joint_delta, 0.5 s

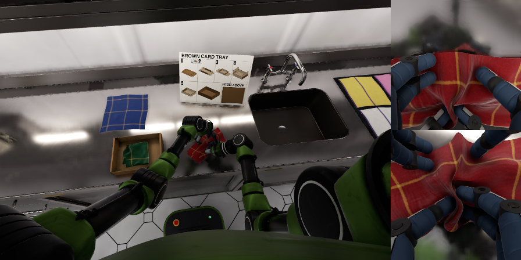R joints 8 -9 89 51 -83 38, 474 -151 25, 50 22 -84, 40 -92 0, 0, tips 0 -8 143, 12 9 145, -12 8 144. L joints -34 22 57 28 -47 134, 532 -124 24, 0 0 -100, 40 -91 0, 45, tips 0 32 145, 12 -31 146, -12 -30 147. Torso joints 840. Base. Camera 98 -11 928, 48 -7 -88, -15 -99 0

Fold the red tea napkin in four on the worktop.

Rt500504498i500497499m500498499 L500500500500500500481t500491500i500509500m500511500 B500500500
